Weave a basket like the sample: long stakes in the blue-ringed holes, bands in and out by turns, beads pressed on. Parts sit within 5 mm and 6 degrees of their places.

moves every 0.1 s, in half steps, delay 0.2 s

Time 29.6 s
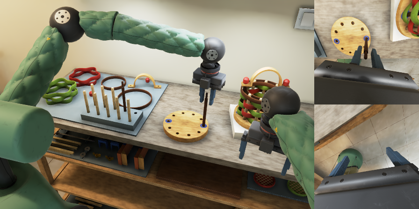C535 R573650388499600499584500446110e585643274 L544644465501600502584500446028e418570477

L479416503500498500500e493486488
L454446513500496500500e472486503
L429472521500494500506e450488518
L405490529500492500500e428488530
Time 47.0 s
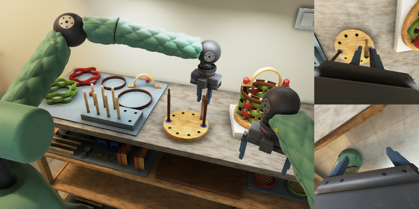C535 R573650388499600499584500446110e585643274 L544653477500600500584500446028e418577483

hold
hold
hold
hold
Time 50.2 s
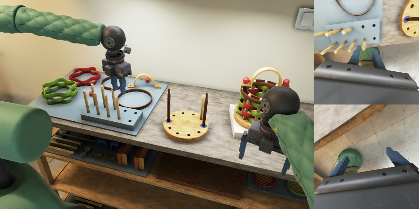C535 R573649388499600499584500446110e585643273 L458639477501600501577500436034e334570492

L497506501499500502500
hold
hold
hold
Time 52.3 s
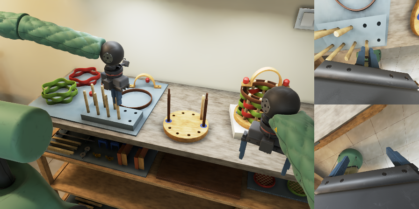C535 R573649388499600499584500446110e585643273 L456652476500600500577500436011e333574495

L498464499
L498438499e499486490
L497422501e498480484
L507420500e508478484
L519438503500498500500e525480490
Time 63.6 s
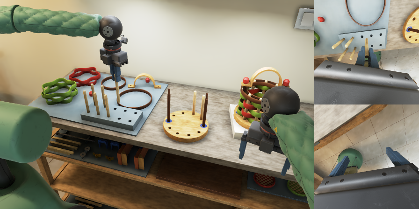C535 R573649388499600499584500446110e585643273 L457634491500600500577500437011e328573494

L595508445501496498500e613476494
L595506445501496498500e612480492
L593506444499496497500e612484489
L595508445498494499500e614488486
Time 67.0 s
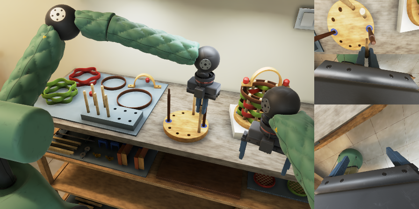C535 R573650388499600499584500446110e585643274 L538650456500600500585500447011e415569478

L497504498
L497502501500500500517
L497500501
hold
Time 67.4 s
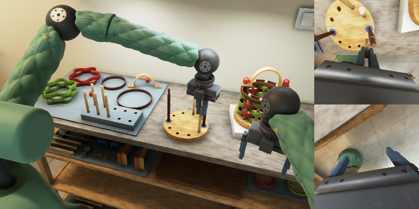C535 R573649388499600499584500446110e585643274 L538652456500600501585500447011e415569477

hold
hold
hold
hold
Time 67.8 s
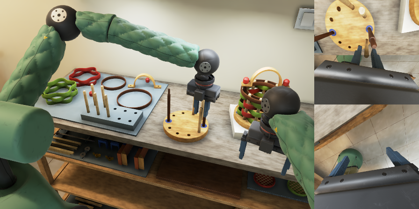C535 R573650388499600499584500446110e585643274 L538652456500600500585500447028e415569478

hold
hold
L497494501
L497482501
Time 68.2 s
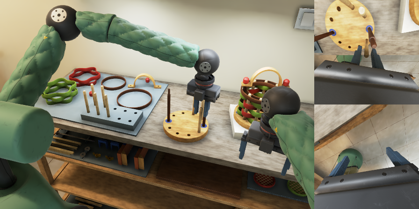C535 R573650388499600499584500446110e585643274 L538652456500600500585500447028e415569478

L496464500
L497438498e502490489
L494422498e500484486
L482428502e491484492
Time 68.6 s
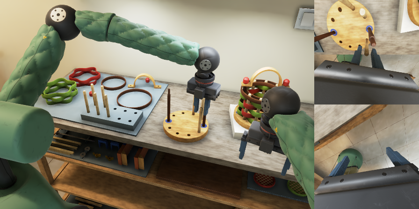C535 R573650388499600499584500446110e585643274 L538649456500600500585500447028e415569477

L466446509500502500500e477490502
L440470516500504500500e457492515
L418486521500504500506e437494528
L398494525500504500500e421494534
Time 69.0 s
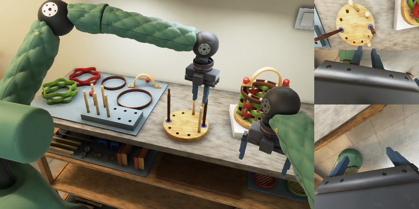C535 R573650388499600499584500446110e585643274 L535636457500600500584500446028e410564476

L393498526500504500500e416498534
L390502527500504500500e410502532
L390502527499504502500e408506531
L387502527499504502500e408508529
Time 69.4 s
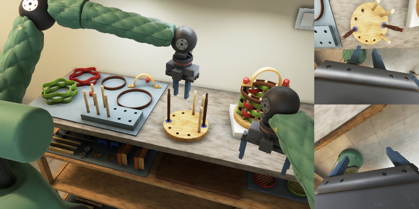C535 R573649388499600499584500446110e585643274 L516635462500600501583500444034e392561482

L387502527500504500500e406510527
L387502527500504500500e404514524
L392500528500504500500e408518521
L392500528499504502500e407522519
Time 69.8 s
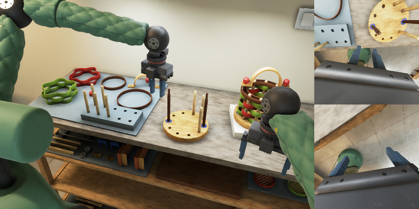C535 R573650388499600499584500446110e585643273 L494636467500600500581500441034e369562487

L390500527499504502500e404524516
L390502527500504500500e404528512
L393502526502504501500e404532509
L393502526501504503500e405536508
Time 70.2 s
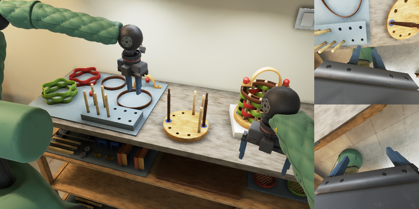C535 R573649388499600499584500446110e585643273 L471636473500600500579500439034e347565491

L398502525499504502500e409538505
L426508519500504500500e435530505
L452516512e462524507
L478518505e490514508
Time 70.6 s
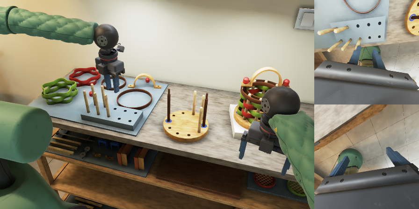C535 R573649388499600499584500446110e585643273 L450637479500600500577500437034e324572491

L492512502
L497506501
hold
hold
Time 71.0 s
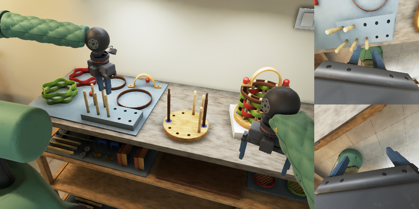C535 R573650388499600499584500446110e585643273 L444641480500600500577500436034e318575492

L497498498
hold
hold
L498498499
hold
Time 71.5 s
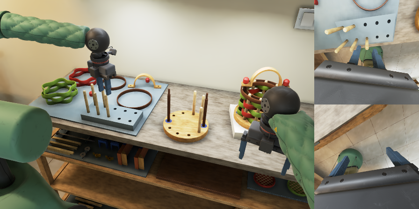C535 R573649388499600499584500446110e585643273 L444641480500600500577500436034e318576492

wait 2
L498508499
L498518499
L498534499
L497544501e515512514
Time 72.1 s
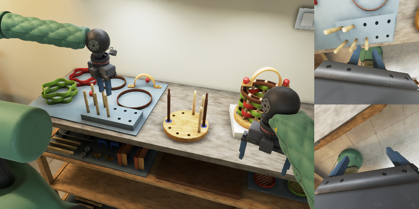C535 R573649388499600499584500446110e585643273 L444643480500600501577500436034e319576492

L497542501e514510511
L498528499
L497512498
hold
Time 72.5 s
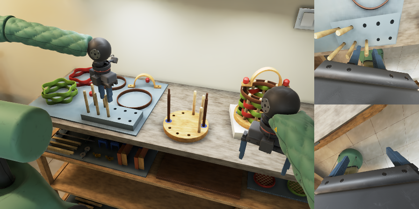C535 R573650388499600499584500446110e585643273 L444651480500600500577500436034e320578494

hold
L497498501500500500466
hold
hold
L498498499
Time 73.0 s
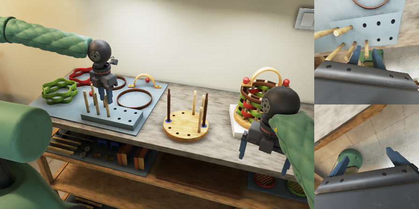C535 R573649388499600499584500446110e585643273 L444652480500600500577500436034e320578495

hold
hold
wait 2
L497482501
L498464499
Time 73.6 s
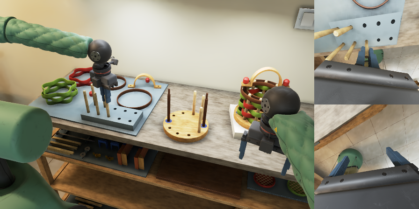C535 R573649388499600499584500446110e585643273 L444652480500600500577500436011e320578495

L497438498
L498422499e503478485
L507424500e513474484
L521438501e528474490
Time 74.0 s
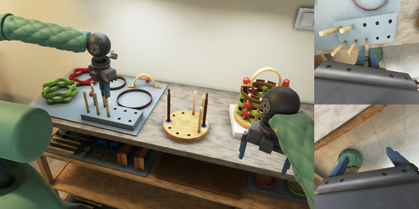C535 R573650388499600499584500446110e585643273 L444644480500600500577500436011e319577494

L544462505e554478501
L568482508500502500500e578478508
L587502509e598482514
L599510509e609488516
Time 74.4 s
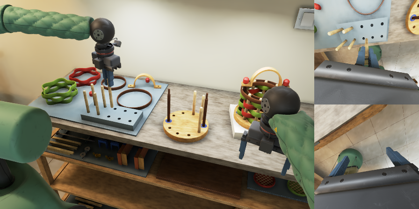C535 R573649388499600499584500446110e585643273 L451633481500600500577500436011e323572491

L603512510501502498500e614492514
L607512512e618496512
L605510511501502498500e616500508
L605510511e617506507
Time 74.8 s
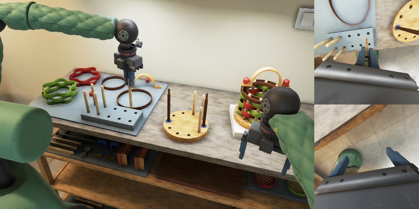C535 R573650388499600499584500446110e585643273 L472635483499600500576501435011e344568493

L603510510501502498500e617510504
L607512512e618514502
L605512511e615518498
L603510510501502498500e615522496
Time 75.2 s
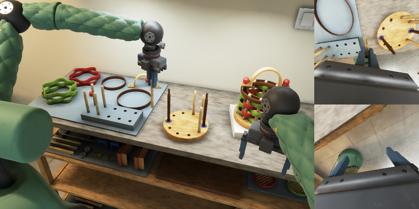C535 R573649388499600499584500446110e585643273 L494638485499600500575501434011e366568493

L601510510e611526493
L595510511e608528491
L568516508e583528494
L540520504501502498500e556524498
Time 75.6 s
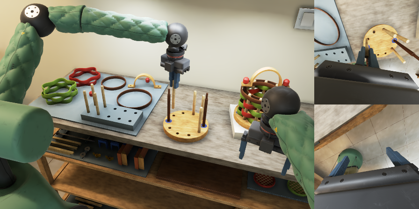C535 R573650388499600499584500446110e585643273 L517640488499600500574501433011e388571492

L517518504
L504512500
hold
L497500498
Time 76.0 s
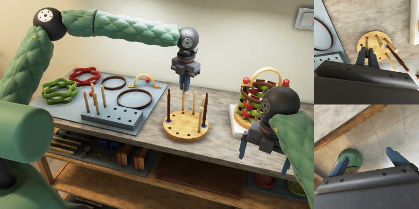C535 R573649388499600499584500446110e585643274 L525645489500600501574501432011e398574491

hold
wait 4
L494496501
hold
hold
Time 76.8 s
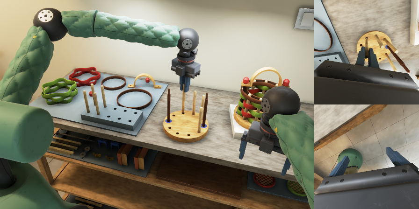C535 R573650388499600499584500446110e585643273 L525645489500600501574501432011e398575491

hold
L498498499
L500502500
L500506500
L500508500
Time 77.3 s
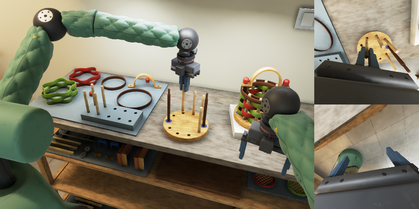C535 R573650388499600499584500446110e585643273 L525645489500600501574501432011e398575491

L498508499
L497508498
L496508500
L497508501
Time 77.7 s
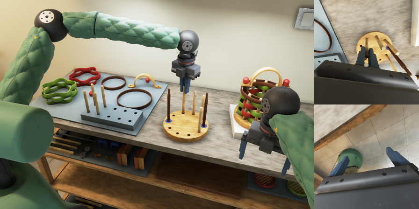C535 R573650388499600499584500446110e585643273 L525647489500600501574501432011e399576492

L497508501
L498508499
L497508498e516508501
L497508498e516508501
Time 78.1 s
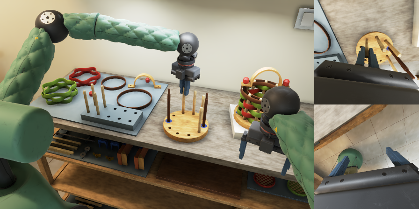C535 R573650388499600499584500446110e585643273 L525650489500600501574500432011e399577493

L497506501e515510503
L497504501e515512503
L497502501498500499517e515512503
hold
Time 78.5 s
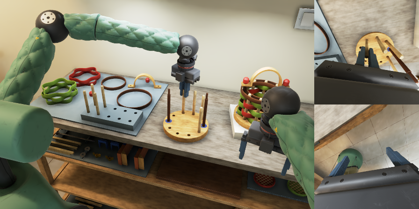C535 R573649388499600499584500446110e585643273 L525652489500600501574500432011e399577493

L497498498500500500500
L497496498
hold
hold
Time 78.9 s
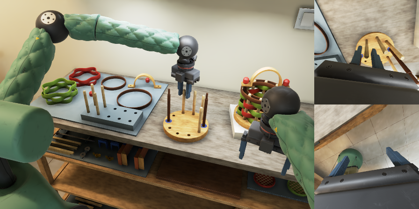C535 R573649388499600499584500446110e585643273 L525653489500600500574500432028e399577493

hold
hold
hold
hold
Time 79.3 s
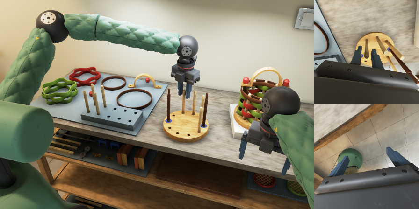C535 R573650388499600499584500446110e585643273 L525652489500600500574500432028e399577493

hold
hold
hold
hold
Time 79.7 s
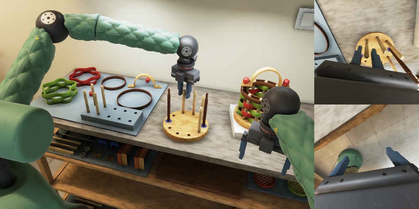C535 R573650388499600499584500446110e585643273 L525652489500600500574500432028e399577493

hold
hold
hold
hold
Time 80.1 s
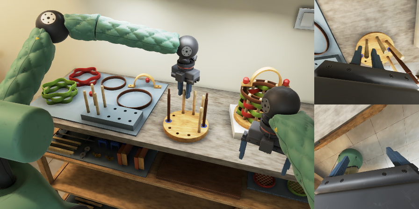C535 R573650388499600499584500446110e585643273 L525652489500600500574500432028e399577493

hold
L498482499
L498462499
L496438500
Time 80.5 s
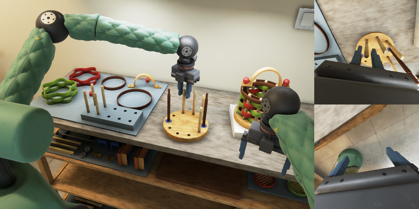C535 R573650388499600499584500446110e585643273 L525652489500600500574500432028e399577493

L491426499e504484486
L477432502e493480488
L460452503e478486498
L431472508500498500500e450492511
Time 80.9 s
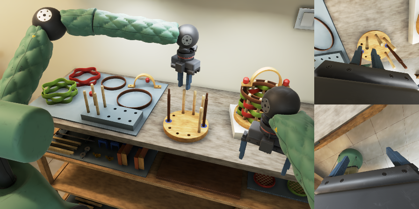C535 R573649388499600499584500446110e585643273 L524640489500600500574500432028e397574491

L408488510500498500506e429496518
L391496513500498500500e412498519
L387500513e407502519
L388502511500498500500e408504517
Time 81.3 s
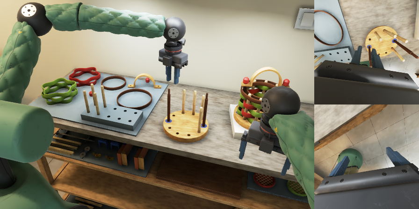C535 R573650388499600499584500446110e585643273 L509636491500600500574500433032e385570492

L386500510e405506515
L385500512499498502500e404510512
L385500512e404514509
L387500513499498502500e403518506
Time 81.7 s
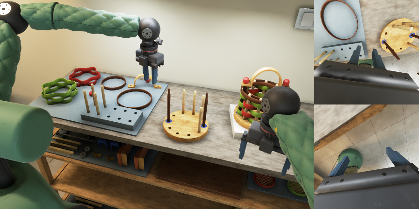C535 R573649388499600499584500446110e585643273 L487636493501600501575500434034e363570495

L385500512e401522505
L385500512500498500500e401526503
L388500511e401526498
L388502511e403532495
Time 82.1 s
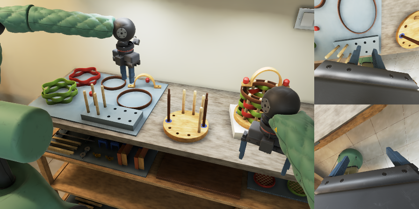C535 R573649388499600499584500446110e585643273 L463637496500600500576500435034e339573496

L395502511499498502500e412534493
L421508508e436530497
L449514505
L477516502
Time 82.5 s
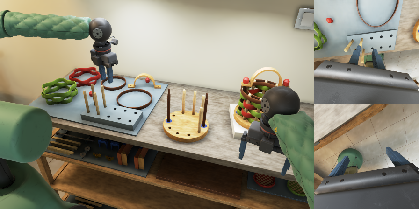C535 R573649388499600499584500446110e585643273 L441638498500600500577500436034e317579494

L491514499
hold
hold
L496498500
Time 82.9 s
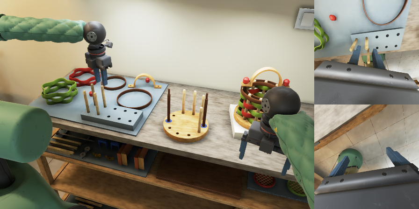C535 R573650388499600499584500446110e585643273 L437641499500600500577500436034e311582494

hold
L497498501
hold
L500498500
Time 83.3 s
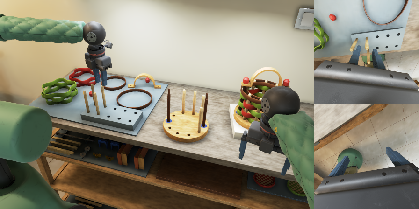C535 R573649388499600499584500446110e585643273 L437641499500600500577500436034e311583494

hold
hold
hold
L498506499
L498518499
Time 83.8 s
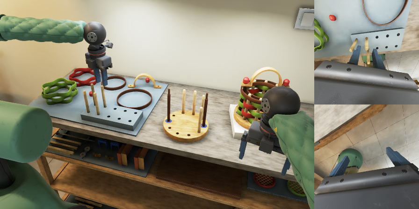C535 R573650388499600499584500446110e585643273 L437641499500600500577500436034e311583494

L498534499
L498544499e509512513
L497540498e510510511
L497528498e509506508
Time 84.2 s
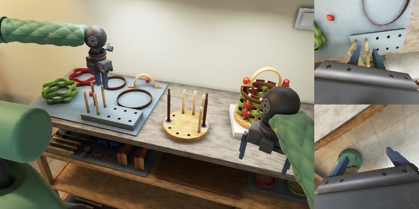C535 R573650388499600499584500446110e585643273 L438646499500600500577500436034e311584495

L497512501
L498502499
hold
L498498499501500498466
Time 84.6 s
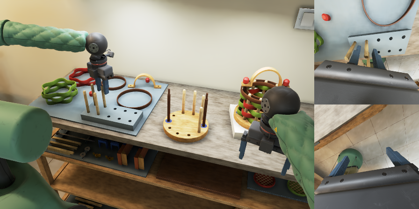C535 R573649388499600499584500446110e585643273 L438652499500600500577500436034e312585496

hold
L497498501500500500500
hold
hold
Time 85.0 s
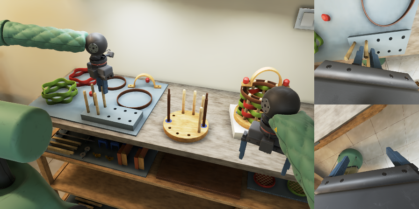C535 R573649388499600499584500446110e585643273 L438652499500600500577500436012e311585496

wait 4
L497498498
hold
hold
hold
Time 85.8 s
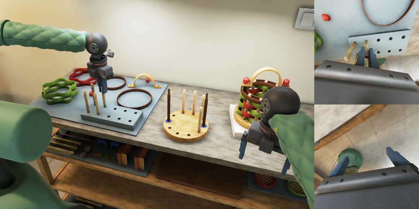C535 R573650388499600499584500446110e585643273 L438652499500600500577500436011e312585496

L496482500
L497462498
L498434499
L501418498e511472486
L510422492e520468487
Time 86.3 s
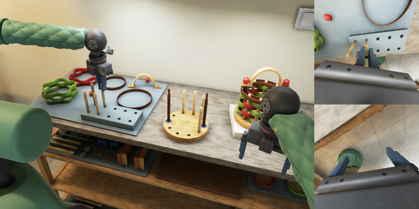C535 R573649388499600499584500446110e585643273 L437647499500600500577500436011e311585496

L524442485500498500500e536468492
L549472472e559468500
L574490462500496500500e585464505
L591502452e601462506
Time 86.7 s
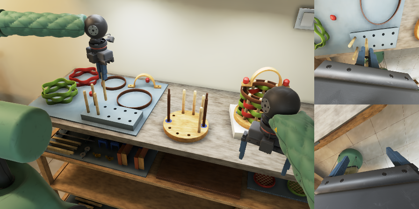C535 R573649388499600499584500446110e585643273 L441634497500600500577500437011e314579493

L599506447501496498500e609464504
L597508446501496498500e612468501
L600510445498496499500e617472499
L599508447498496499500e615478496
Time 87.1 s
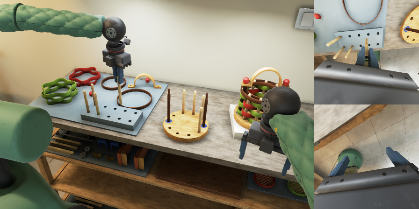C535 R573650388499600499584500446110e585643273 L461634487499600501579501439011e332571493

L597508446501496498500e617482492
L599508447501496498500e617484488
L600508445499496497500e620486484
L601508446498494499500e621492483
